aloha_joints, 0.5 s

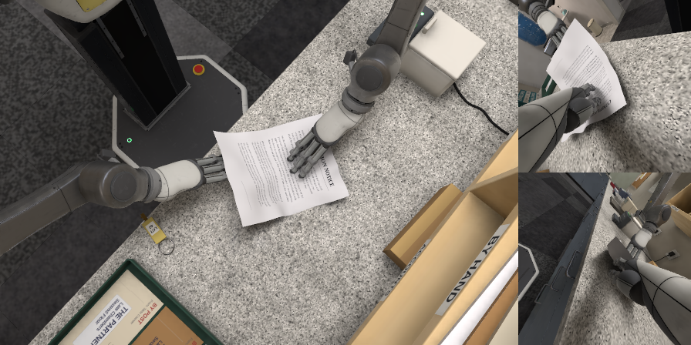R joints 49 74 -107 134 -5 -31 46, 394 -203 43, 18 -9 -98, 33 94 -3, 39, tips 30 105 101, 29 155 105, 4 165 110, -19 156 105. L joints 81 43 -129 93 -17 6 59, 561 98 5, 32 6 -94, 30 94 16, 41, tips 30 -105 101, 30 -158 100, 4 -167 110, -19 -156 105. Torso joints 849. Camera 623 -233 953, -15 17 -97, 75 66 -1
[1.421, 0.745, -2.243, 1.627, -0.303, 0.112, 1.022, 0.39, 0.030, -0.105, 0.101, 0.030, -0.158, 0.100, 0.004, -0.167, 0.110, -0.019, -0.156, 0.105, 0.857, 1.283, -1.860, 2.331, -0.083, -0.541, 0.795, 0.38, 0.030, 0.105, 0.101, 0.029, 0.155, 0.105, 0.004, 0.165, 0.110, -0.019, 0.156, 0.105, 0.849]

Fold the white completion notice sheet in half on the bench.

[1.423, 0.741, -2.248, 1.625, -0.302, 0.109, 1.024, 0.38, 0.030, -0.104, 0.101, 0.029, -0.156, 0.103, 0.004, -0.166, 0.109, -0.019, -0.156, 0.105, 0.781, 1.277, -1.847, 2.361, -0.173, -0.566, 0.832, 0.38, 0.030, 0.105, 0.101, 0.029, 0.155, 0.104, 0.004, 0.165, 0.110, -0.019, 0.156, 0.105, 0.850]
